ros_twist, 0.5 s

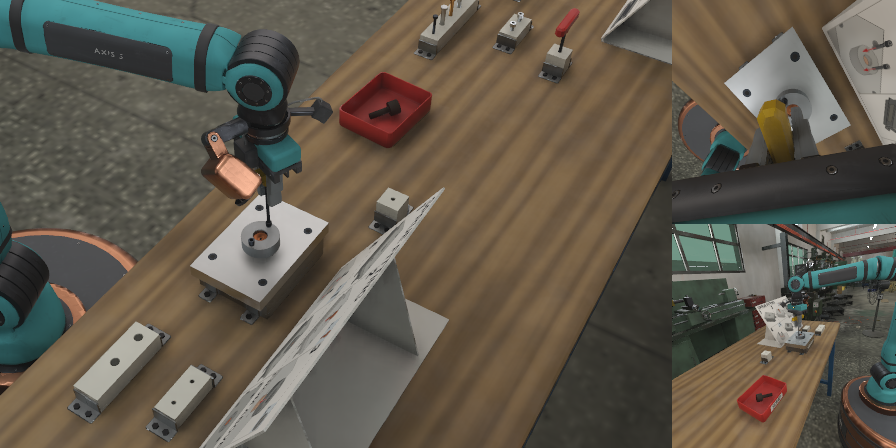R 454 367 152, 0 0 -100, 100 0 0, 17. Camera 1228 -81 1041, -55 41 -73, 58 81 2

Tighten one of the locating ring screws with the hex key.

twist: {linear: {x: 0.002, y: -0.002, z: 0.000}, angular: {x: 0.00, y: 0.00, z: -0.79}}
gripper: {position: 0.001}
